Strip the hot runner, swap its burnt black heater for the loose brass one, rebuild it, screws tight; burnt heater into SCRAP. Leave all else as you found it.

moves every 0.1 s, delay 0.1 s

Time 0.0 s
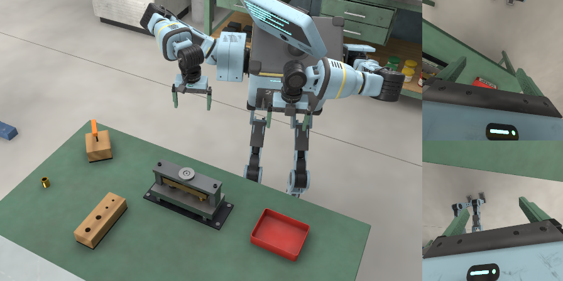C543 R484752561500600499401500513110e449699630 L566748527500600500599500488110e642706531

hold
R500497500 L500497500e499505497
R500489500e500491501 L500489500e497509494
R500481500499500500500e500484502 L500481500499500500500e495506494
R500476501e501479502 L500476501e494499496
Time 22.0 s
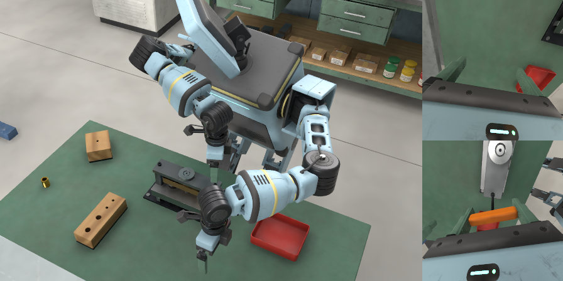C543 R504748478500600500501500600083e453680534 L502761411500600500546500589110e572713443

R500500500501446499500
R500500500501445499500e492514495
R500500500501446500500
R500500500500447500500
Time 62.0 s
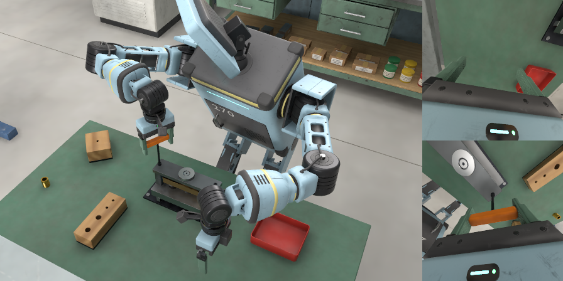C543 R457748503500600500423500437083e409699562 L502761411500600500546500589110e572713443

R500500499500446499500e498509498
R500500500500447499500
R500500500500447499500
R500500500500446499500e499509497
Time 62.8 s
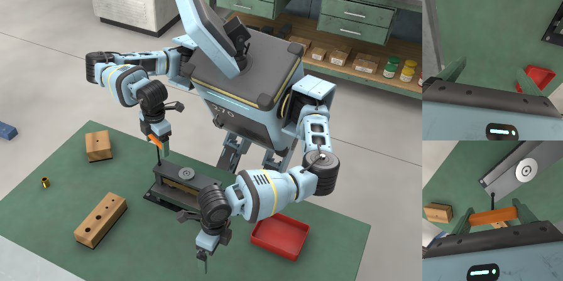C543 R457748503500600500569500428083e408707560 L502761411500600500546500589110e572713443

R500499499500447499500e500510496
R500499499500447499500
R500499499500449499500e500506498
R500497500499467500500
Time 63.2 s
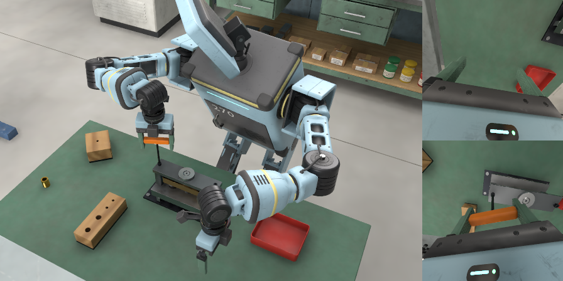C543 R457748503500600501600500500083e408712558 L502761411500600500546500589110e572713443

R501494500499490500500e501502498
R500495500499518500500
R500498500500542500500
R500500500500552500500
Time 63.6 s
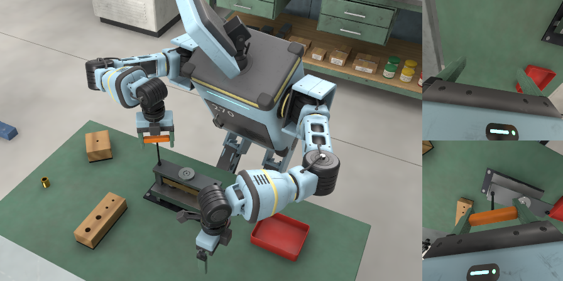C543 R457746503500600500600500499083e408713558 L502761411500600500546500589110e572713443

R500500500500553500500e500490503 Le500500499
R500500501500553501500
R500499501500554501500
R501500500500554500500e501490503
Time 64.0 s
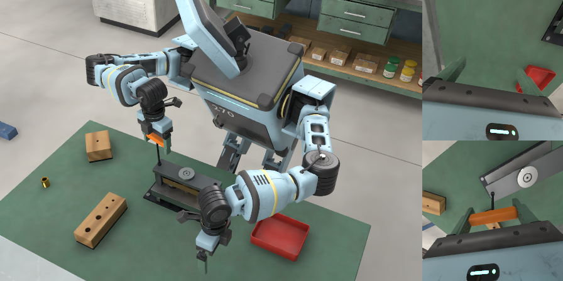C543 R457746503500600500567500426083e408709559 L502761411500600500546500589110e572713443

R500500500500554500500
R500500500499554501500
R500500500499553501500e502489503
R501500500500553500500
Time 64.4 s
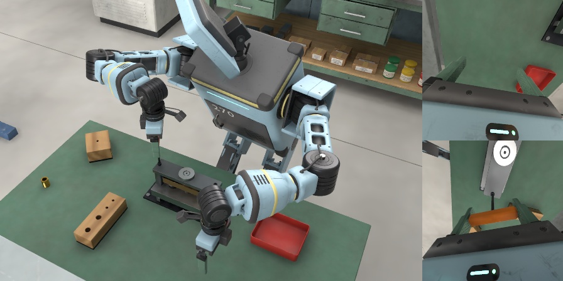C543 R457746503500600500491500400083e408705560 L502761411500600500546500589110e572713443

R501499500500554500500
R500500500500554500500e502490503
R500500499500553500500
R500500499499553501500e503487504
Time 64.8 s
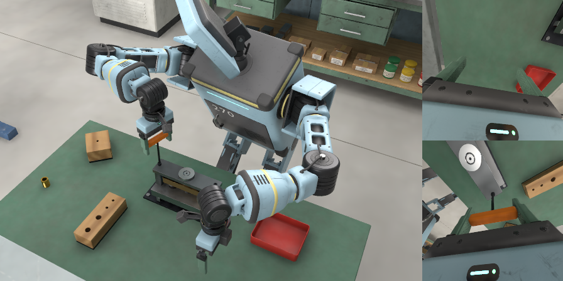C543 R457746503500600500421500438083e409701561 L502761411500600500546500589110e572713443

R500500500500554501500
R500499500500554500500
R500500500499553500500e504487504
R500500500499553501500
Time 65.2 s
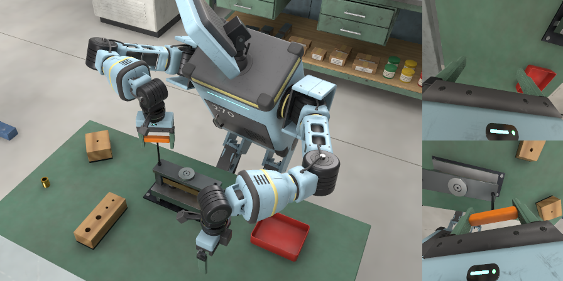C543 R457746503500600500401500516083e410696563 L502761411500600500546500589110e572713443

R500499500500554500500
R499500500500554500500e504488504
R499500500500554501500
R500499500499553501500
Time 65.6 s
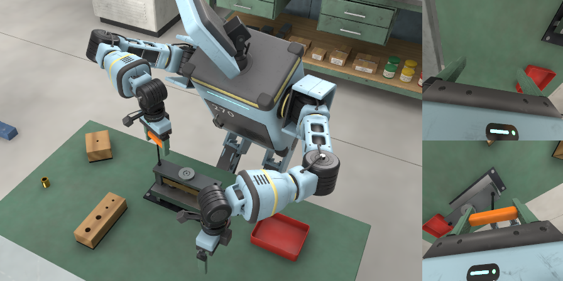C543 R457746503500600500444500583083e412690565 L502761411500600500546500589110e572713443

R500500500499553500500e506487505
R499500500500554500500
R500500500500551500500
R500500500499533501500
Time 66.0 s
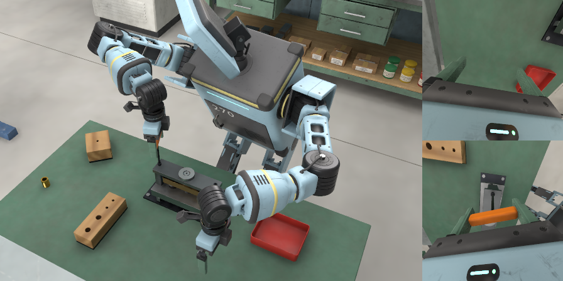C543 R457746503500600500522500597083e415685566 L502761411500600500546500589110e572713443

R500502500500512501500
R500504500500502500500
R500506500
hold
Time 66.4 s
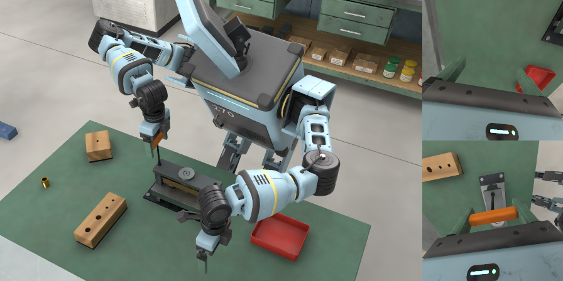C543 R457747503500600500541500591083e416683566 L502761411500600500546500589110e572713443

R500501500
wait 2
R500501500500477500500e498503499
R500501500500454499500
R500500499500447499500
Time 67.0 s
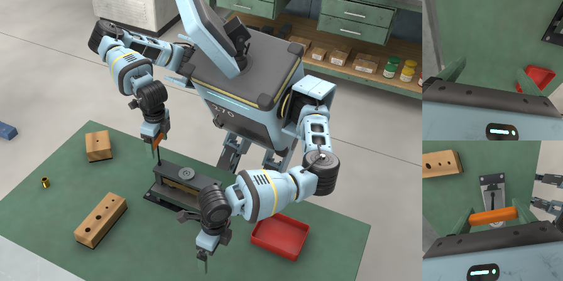C543 R457748503500600500528500596083e415684566 L502761411500600500546500589110e572713443

R500500499500447499500e495512496
R500500499500446500500
R501500499500446500500
R500500499500446499500e496511497
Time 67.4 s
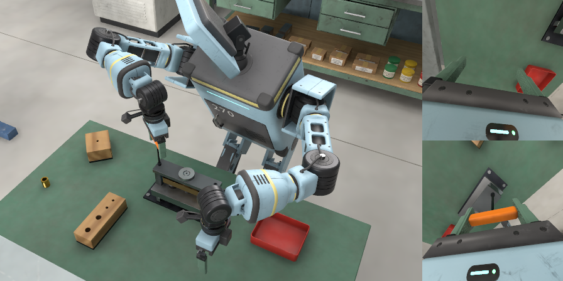C543 R457747503500600500449500586083e412690565 L502761411500600500546500589110e572713443

R500500499500447499500
R500500500499447499500
R501500500499446499500
R501499499500446499500e497510497
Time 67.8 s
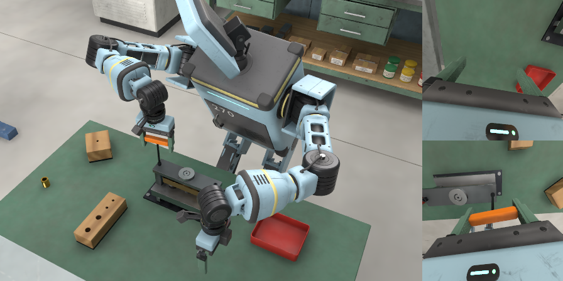C543 R457747503500600500402500522083e410695563 L502761411500600500546500589110e572713443

R501499499500446500500
R501500499500446499500
R500500500500446499500e497511498
R500500500499447499500
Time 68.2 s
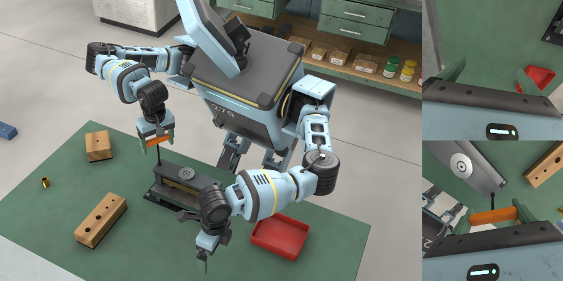C543 R457747503499600501418500443083e409701561 L502761411500600500546500589110e572713443

R500500500499447499500e498510498
R501500499500446499500
R501500499500446499500e499509497
R501500499500446499500
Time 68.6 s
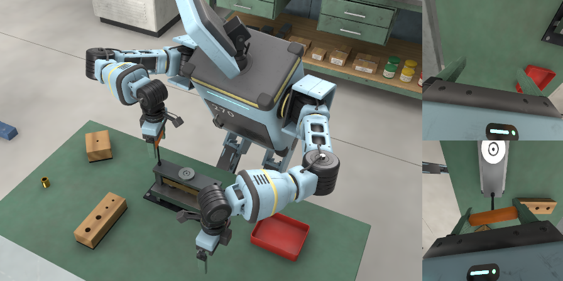C543 R457747503500600500486500401083e408705560 L502761412500600500546500589110e572713443

R500500499500446499500e499508498
R500500499500446499500
R500500500500447499500
R500500500500447499500e499508498
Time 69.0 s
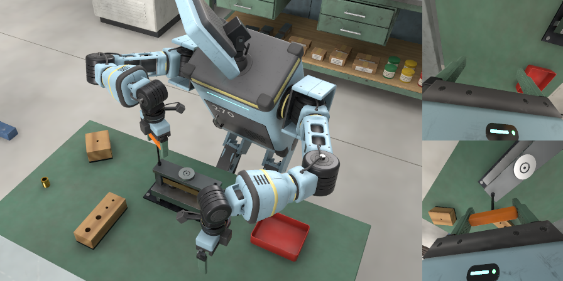C543 R457747503500600501563501422083e408709559 L502761411500600500546500589110e572713443

R500500499500446499500
R500500499500446499500
R500499499500450499500e500506498
R500496499500469499500
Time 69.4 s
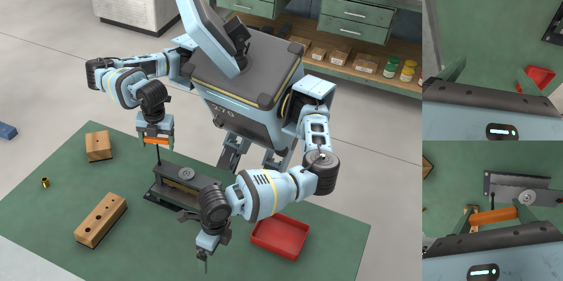C543 R457747503500600500600500493083e408713557 L502761412500600500546500589110e572713443

R501494500499494500500e500488503
R501495500499522501500e501481506
R500498500500543500500e500485506
R499500500500552500500
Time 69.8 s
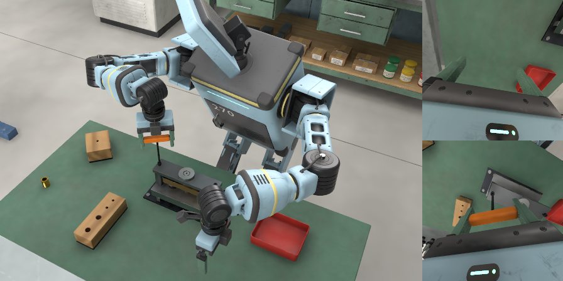C543 R457745503500600500600500505083e408709558 L502761411500600500546500589110e572713443

R499500501500553501500e501489504
R500500501499553501500
R501500501499553500500
R501499500500554500500e502489503
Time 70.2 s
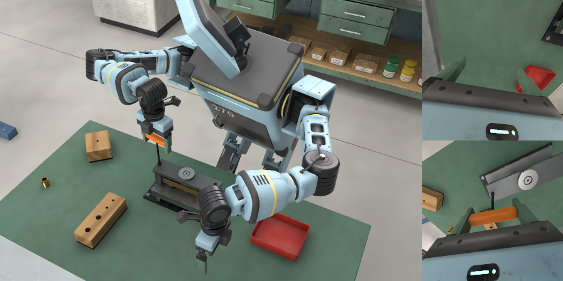C543 R457746503500600500573500432083e408705560 L502761411500600500546500589110e572713443

R500500500500554500500
R501500500500553501500e503488503
R500500500500553501500
R500499499500554500500e503489503
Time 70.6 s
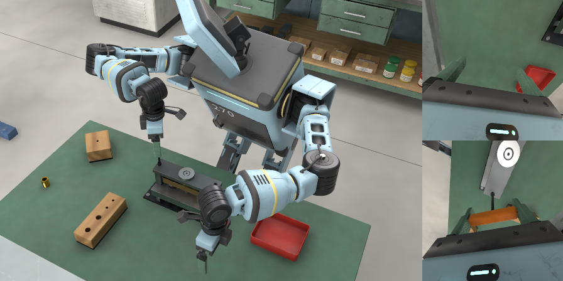C543 R457746503500600500500500400083e409700562 L502761411500600500546500589110e572713443

R500499500500554500500
R500500500499552500500
R501500500499551501500
R501500500500552500500
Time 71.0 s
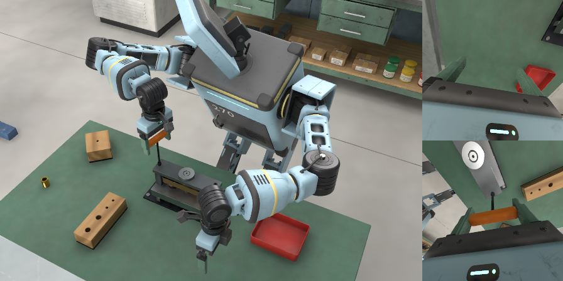C543 R457745503500600500427500431083e410696563 L502761411500600500546500589110e572713443

R500500500500553500500
R499500499500554500500e505487503
R500500499500554501500
R500499500500554501500
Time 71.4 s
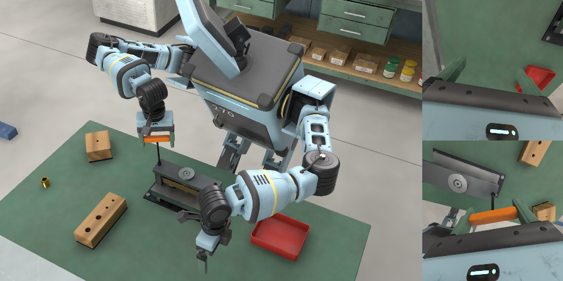C543 R457746503500600500400500505083e412692564 L502761411500600500546500589110e572713443

R499500500499553500500e505487505
R499500500499553500500
R500500500500554501500
R500500500500554501500e508486503
